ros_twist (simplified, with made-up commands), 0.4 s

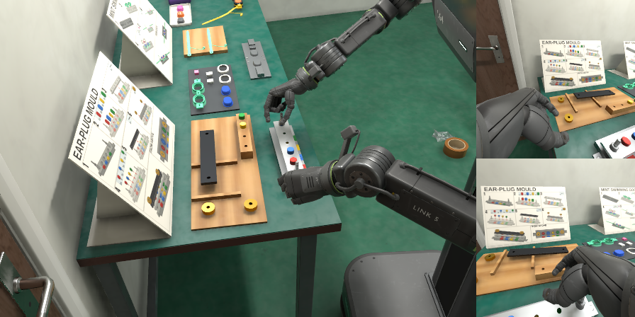R 440 -180 95, 28 58 -76, 90 -43 0, 15, tips 13 20 104, 13 59 106, 6 36 62, -8 34 56, -18 32 50. L 419 111 153, 8 -65 -75, -99 -13 1, 18, tips 12 -18 104, 13 -61 106, 5 -36 62, -9 -34 55, -18 -33 50. Base. Camera 494 777 812, 4 -75 -66, -100 1 -7

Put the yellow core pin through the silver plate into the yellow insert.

right_twist: {linear: {x: 0.074, y: -0.118, z: -0.001}, angular: {x: 0.02, y: 0.01, z: -0.66}}
right_gripper: {position: 0.015}
right_thumb: {thumb_x: 0.000, thumb_y: 0.000, thumb_z: 0.000}
right_index: {index_x: 0.000, index_y: 0.000, index_z: 0.000}
right_middle: {middle_x: 0.000, middle_y: 0.000, middle_z: 0.000}
right_ring: {ring_x: 0.000, ring_y: 0.000, ring_z: 0.000}
right_little: {little_x: 0.000, little_y: 0.000, little_z: 0.000}
left_twist: {linear: {x: 0.000, y: 0.000, z: 0.000}, angular: {x: 0.00, y: 0.00, z: 0.00}}
left_gripper: {position: 0.018}
left_thumb: {thumb_x: 0.000, thumb_y: 0.000, thumb_z: 0.000}
left_index: {index_x: 0.000, index_y: 0.000, index_z: 0.000}
left_middle: {middle_x: 0.000, middle_y: 0.000, middle_z: 0.000}
left_ring: {ring_x: 0.000, ring_y: 0.000, ring_z: 0.000}
left_little: {little_x: 0.000, little_y: 0.000, little_z: 0.000}
cmd_vel: {linear: {x: 0.000, y: 0.000}, angular: {z: 0.000}}
